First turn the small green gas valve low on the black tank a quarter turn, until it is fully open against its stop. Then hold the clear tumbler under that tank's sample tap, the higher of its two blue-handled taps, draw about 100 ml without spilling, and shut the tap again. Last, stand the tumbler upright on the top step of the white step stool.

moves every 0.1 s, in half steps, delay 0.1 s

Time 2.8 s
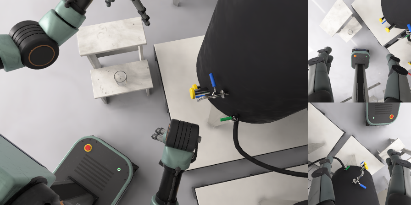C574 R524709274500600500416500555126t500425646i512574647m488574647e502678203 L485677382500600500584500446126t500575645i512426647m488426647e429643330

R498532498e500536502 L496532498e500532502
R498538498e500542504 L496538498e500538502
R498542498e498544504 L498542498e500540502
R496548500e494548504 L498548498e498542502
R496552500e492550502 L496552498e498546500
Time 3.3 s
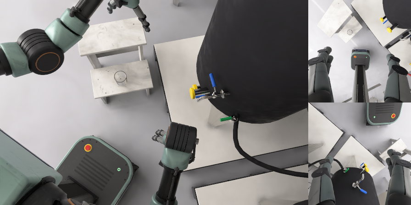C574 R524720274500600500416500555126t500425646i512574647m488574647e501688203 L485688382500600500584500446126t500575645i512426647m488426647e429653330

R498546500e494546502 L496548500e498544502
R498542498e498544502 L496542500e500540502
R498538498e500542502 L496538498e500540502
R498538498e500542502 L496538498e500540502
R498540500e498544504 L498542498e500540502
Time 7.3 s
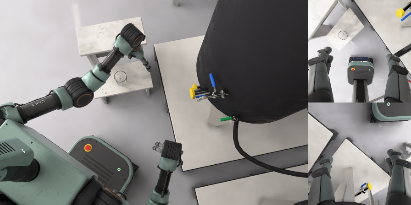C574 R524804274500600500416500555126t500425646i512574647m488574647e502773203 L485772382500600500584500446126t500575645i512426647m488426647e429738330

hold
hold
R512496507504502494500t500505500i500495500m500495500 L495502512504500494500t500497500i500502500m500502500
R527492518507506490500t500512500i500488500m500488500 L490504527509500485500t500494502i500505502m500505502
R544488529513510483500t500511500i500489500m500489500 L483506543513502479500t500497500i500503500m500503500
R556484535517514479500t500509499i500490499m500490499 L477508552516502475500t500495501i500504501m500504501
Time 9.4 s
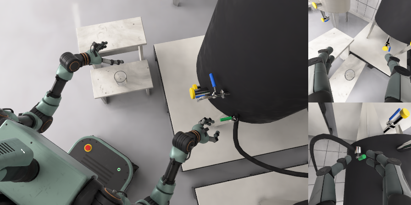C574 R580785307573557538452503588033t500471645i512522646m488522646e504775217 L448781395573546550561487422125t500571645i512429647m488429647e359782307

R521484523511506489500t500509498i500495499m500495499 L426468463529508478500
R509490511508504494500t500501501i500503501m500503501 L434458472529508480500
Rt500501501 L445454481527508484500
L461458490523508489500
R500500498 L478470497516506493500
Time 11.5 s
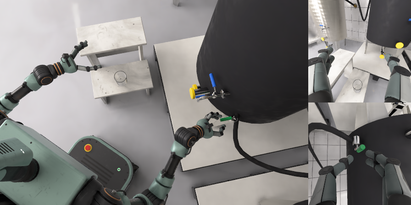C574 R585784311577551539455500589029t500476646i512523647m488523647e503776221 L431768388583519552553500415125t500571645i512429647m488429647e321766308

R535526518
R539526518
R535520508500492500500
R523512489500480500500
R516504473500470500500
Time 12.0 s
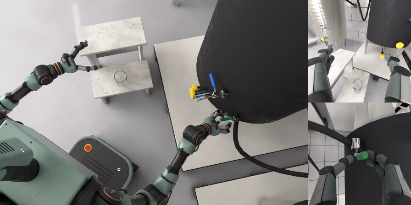C574 R594791313574551543450500586029t500476646i512523647m488523647e508774222 L431768388583519552553500415125t500571645i512429647m488429647e321766308

R514498467500466500500
R516496467500464500500i500497499
R518498469500464500500i500494499
R522498471500466500500i500492498
R526498470500466500500i500491498m500497499
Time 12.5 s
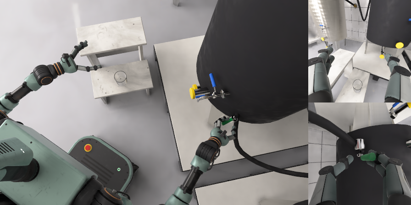C574 R598791307557551564426500567034t500476646i512529648m488526647e519762204 L431768388583519552553500415125t500571645i512429647m488429647e321766308

R530498474498464500500i500490498
R533498478498466500500i500489498m500495499
R535498482500468500500i500489497
R537498486500470500500m500494499
R535496490500470498500i500491497
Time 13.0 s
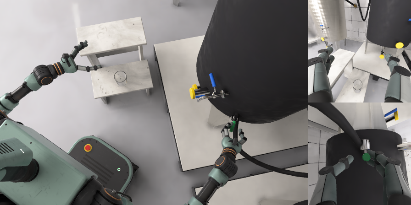C574 R606791303536552578409500542031t500476646i512524647m488526647e527754203 L431768388583519552553500415125t500571645i512429647m488429647e321766308

R530496496500476498500i500491497m500494499
R524496498502480500500m500493498
R518496499500484500500
R516496501500486498500m500492498
R514496501500488498500i500494498m500491498
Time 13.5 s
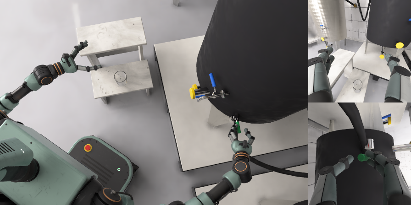C574 R611791302521551583403500525030t500476646i512521646m488526647e531752213 L431768388583519552553500415125t500571645i512429647m488429647e321766308

R512496501500490500500i500495498
Ri500496499m500490498
hold
Ri500496499m500489498
R504496500m500488497
R502496498500504498500t500493500i500503500m500494498
R496492496500512498500t500485500i500514500m500504499
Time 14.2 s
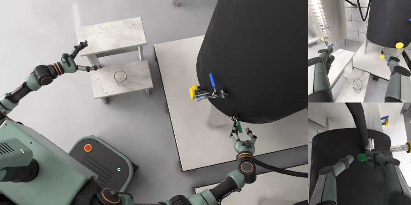C574 R612791303517551584402500520031t500476646i512522646m488526647e532751216 L431768388583519552553500415125t500571645i512429647m488429647e321766308

R485482485500516500500t500478500i500521500m500514499
R473466458500512500500t500475500i500532499m500524500
R461448450500504502500t500474500i500529500m500530500
R449430481501494508500t500476499i500523500m500527500
R441422522501486512500i500514500
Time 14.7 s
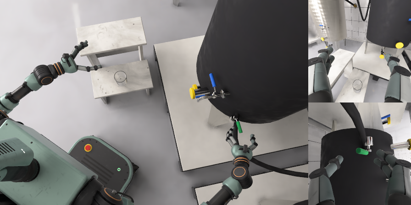C574 R606783295524552582404499528096t500442646i512557647m488553647e532743195 L431768388583519552553500415125t500571645i512429647m488429647e321766308

R439420542499482512500t500494500i500509500m500511500 L500500502
R437418548497480510500t500497500m500506500
R437418546494482506500t500498500
R437416542494486502500 L498498498
R434416538496488500500
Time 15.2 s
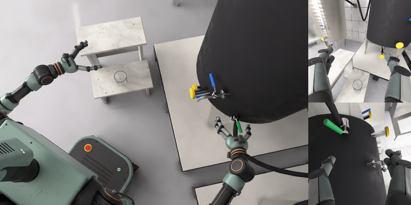C574 R589762306507556583401492514122t500430646i512569647m488569647e536737197 L431768388583519552553500415125t500571645i512429647m488429647e321766308

R434416536498490498500
R434416536500492494500
R430414534501494490500
R430414532503496490500
R430412528507498490500
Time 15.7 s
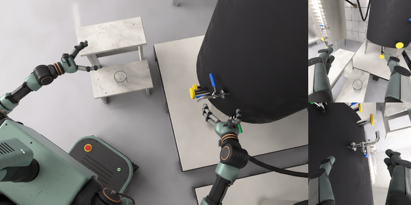C574 R572740316504556582400497507123t500429646i512569647m488569647e538735201 L431768388583519552553500415125t500571645i512429647m488429647e321766308

R430414526511500489500
R429414524513500487500
R429412524517500489500
R429414520519500491500
R427416517522498493500
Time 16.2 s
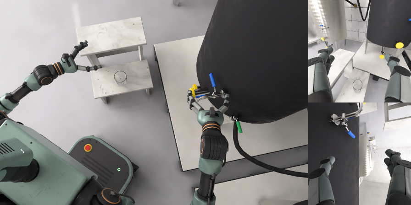C574 R554717323510546588400506508123t500429646i512569647m488569647e539736208 L431768388583519552553500415125t500571645i512429647m488429647e321766308

R429416514524498495500
R427414513528498496500
R427414511530498498500
R428414507530496500500
R430416502530494504500
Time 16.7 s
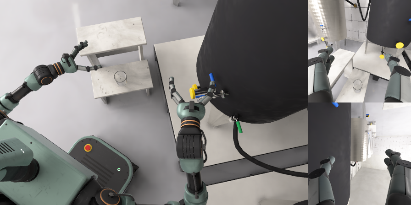C574 R535695327510524597401508508123t500429646i512569647m488569647e539740220 L431768388583519552553500415125t500571645i512429647m488429647e321766308

R432418500530494506500
R442430500528494506500
R458448499520494507500
R472464498514494505500
hold
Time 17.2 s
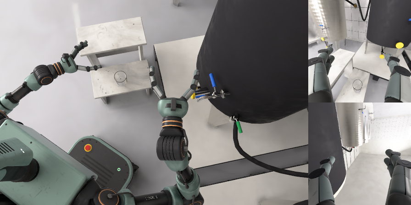C574 R521677327504502600400501504123t500429646i512569647m488569647e537743233 L431768388583519552553500415125t500571645i512429647m488429647e321766308

R494494498
hold
hold
R500500498 L498500498
R500508498e500510500 L498506498e500508502
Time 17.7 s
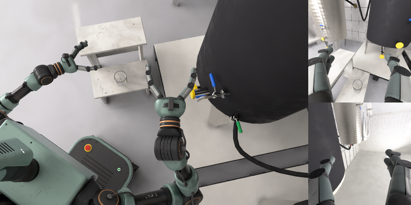C574 R519675327503500600400500503123t500429646i512569647m488569647e537744234 L431768388583519552553500415125t500571645i512429647m488429647e321766308

R500518498e500522502 L500516498e500520502
R500528498e500532504 L500528500e500532502
R500536498e500540502 L500536500e502540500
R500546498e500546494 L500546500e504546498
R498556498e499550484 L500554498e507552492
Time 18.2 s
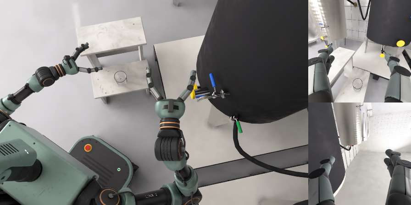C574 R520683327503500600400500503123t500429646i512569647m488569647e537752233 L431775388583519552553500415125t500571645i512429647m488429647e321775308

R498548498e499546490 L500548498e504546494
R500542498e500544496 L498542498e502544498
R500536498e500542504 L498536500e498540502
R500538498e500542502 L500538498e500542502
R498540498e500542500 L500540498e502542500
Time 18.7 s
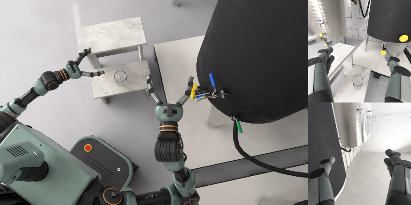C574 R520695327503500600400501503123t500429646i512569647m488569647e537764232 L431788388583519552553500415125t500571645i512429647m488429647e321786307

R500540498e500544500 L500540498e500542500
R500540498e500544500 L498540500e500542500
R500538498e500542502 L498538500e500540502
R498540498e498544502 L500540498e500542500
R498540498e498544502 L500540498e502544500
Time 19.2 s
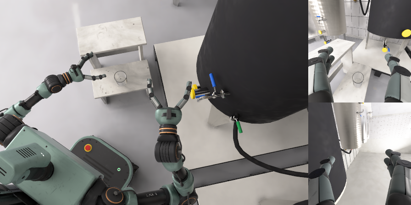C574 R520706327503500600400500503123t500429646i512569647m488569647e537775232 L431799388583519552553500415125t500571645i512429647m488429647e321797307

R498540498e500542500 L500540498e502542500
R500540498e500542500 L498540500e500542500
R500538498e500542504 L500538500e500540502
R500540498e500544502 L500540500e500542502
R498540498e500544504 L500540498e500544502
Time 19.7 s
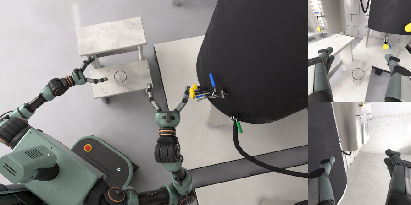C574 R520717327503500600400501503123t500429646i512569647m488569647e537786232 L431810388583519552553500415125t500571645i512429647m488429647e322809307

R498540498e498546504 L498540498e498544500
R498536498e499542508 L500536498e498540504
R500526498e501538516 L500526500e495534508
R500516498e501526512 L500516500e496524506
hold
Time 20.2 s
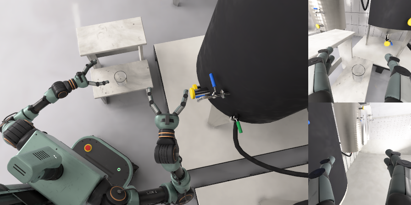C574 R520727327503500600400500503123t500429646i512569647m488569647e537796234 L431819388583519552553500415125t500571645i512429647m488429647e321818308

R498500498
hold
hold
hold
L498500498
R500506498e500508500 L498506498e500506500
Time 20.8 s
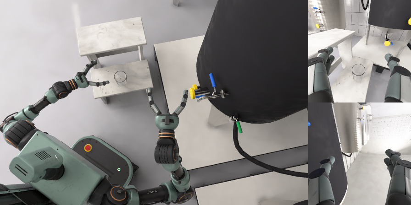C574 R520727327503500600400501503123t500429646i512569647m488569647e537796234 L431820388583519552553500415125t500571645i512429647m488429647e321818308

R500516498e500518500 L500514498e500518500
R500526498e500530502 L500526500e502530500
R500534498e498538502 L500534500e502538500
R498546498e498546496 L500546500e502546498
R498554498e497550488 L500552498e506550494
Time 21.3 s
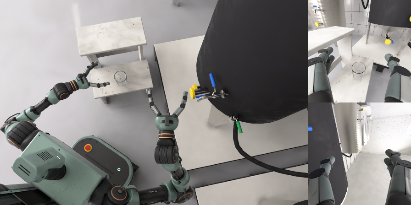C574 R520734327503500600400500503123t500429646i512569647m488569647e537804234 L431826388583519552553500415125t500571645i512429647m488429647e321826308

R500552498e499550488 L500552498e506550494
R500546498e500546494 L500548498e502546496
R500544498e500546498 L498544500e500546500
R500542500e498546502 L498542500e500542502
R500538500e498544504 L500538500e500542502
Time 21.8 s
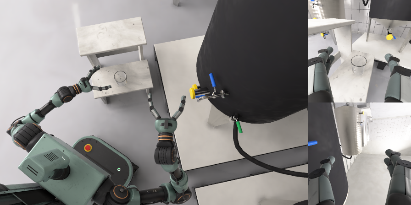C574 R519747327503500600400500503123t500429646i512569647m488569647e537816232 L431840388583519552553500415125t500571645i512429647m488429647e321838307

R500540498e498544500 L500540500e502544500
R500540498e500542498 L500540498e502542500
R498540498e500544500 L500540498e500542500
R498540498e498544502 L500538500e500542500
R500542498e500544502 L500540500e500542502
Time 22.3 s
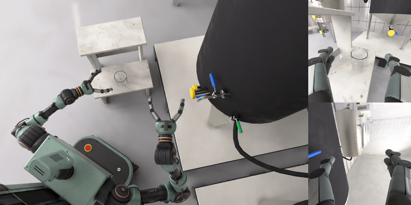C574 R519758327503500600400500503123t500429646i512569647m488569647e537827232 L431851388583519552553500415125t500571645i512429647m488429647e322850307

R500540498e500544502 L500540500e498542502
R500540498e500544502 L500540498e500542500
R498540500e498544502 L500540498e500542500
R500540500e498544502 L498540500e500540500
R500540498e500542500 L498542500e500542500
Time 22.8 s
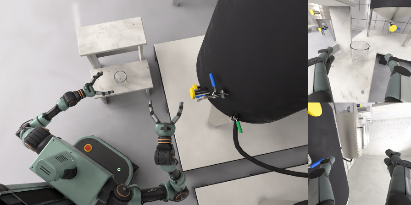C574 R519770327503500600400500503123t500429646i512569647m488569647e537838232 L431862388583519552553500415125t500571645i512429647m488429647e321861307

R500540498e500544502 L500542500e500544500
R498534498e501542510 L500534500e498540504
R500524498e499534516 L500522500e495530508
R500514498e501522510 L500512498e496518506
Re498506502
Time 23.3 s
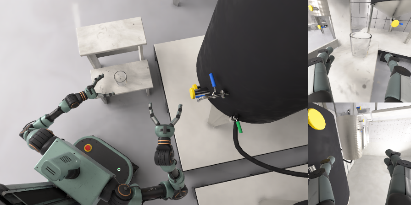C574 R520779327503500600400500503123t500429646i512569647m488569647e537847234 L431871388583519552553500415125t500571645i512429647m488429647e321870308

hold
hold
hold
hold
L508508505t500492500i500507500m500507500
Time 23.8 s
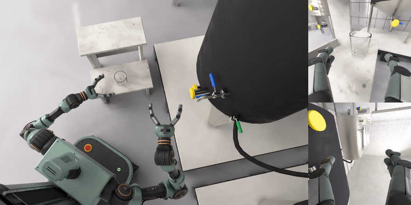C574 R520779327503500600400500503123t500429646i512569647m488569647e537847234 L431871388583519552553500415125t500571645i512429647m488429647e321870308

L519516513t500487500i500512500m500512500
L533524522i500511500m500511500
L542530527t500493500i500511500m500511500
L552530533t500495500i500511500m500511500
L556524533t500495500i500511500m500511500
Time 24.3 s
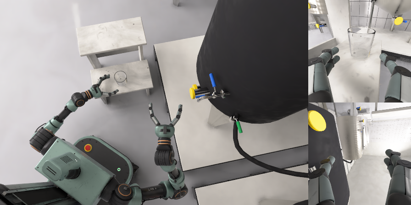C574 R520779327503500600400500503123t500429646i512569647m488569647e537847234 L440878394583519552553500415093t500557646i512446647m488446647e340881305

L554516533t500494500i500511500m500511500
L546510527t500493500i500511500m500511500
L533504522t500492500i500510500m500510500
R498498500 L525502514t500492500i500505500m500505500
L512498507t500491500i500499500m500504500
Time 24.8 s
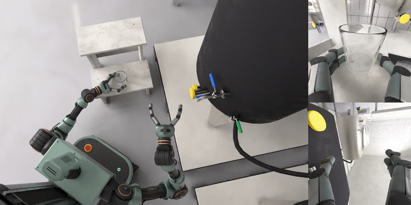C574 R520779327503500600400500503123t500429646i512569647m488569647e537847234 L451881401583519552553500415070t500547646i512460647m488460647e357885307

Lt500499500i500503500
Lt500491499i500512498m500511498
Lt500482498i500519497m500518497
Lt500478497i500519497m500518497
Lt500475496i500520496m500520496
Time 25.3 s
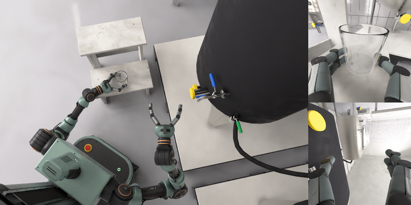C574 R520779327503500600400500503123t500429646i512569647m488569647e537848234 L452881401583519552553500415066t500546645i512462646m488463646e358885307

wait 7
L502484498500502500500
L504466496500506500500
L511440491500512498500
L519424485500520498500
L529412476500528500500
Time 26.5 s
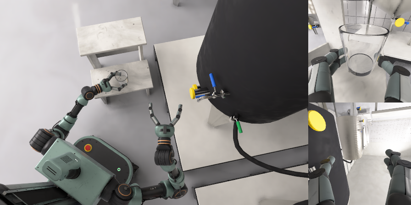C574 R520779327503500600400500503123t500429646i512569647m488569647e537848234 L454871399587519545546500411066t500546645i512463646m488463646e357884313

L536406472502534500500
L542406469500536500500
L546410467500538500500
L550410463500538500500
L552416463500538498500
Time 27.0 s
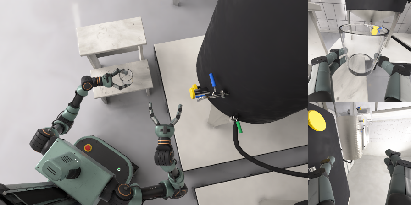C574 R520779327503500600400500503123t500429646i512569647m488569647e537848234 L466848390597519514515500401066t500546645i512463646m488463646e369878328

L556416462500536498500
L560420460500536500500
L561424456500536500500
L565424454500536500500
L565430454500534500500
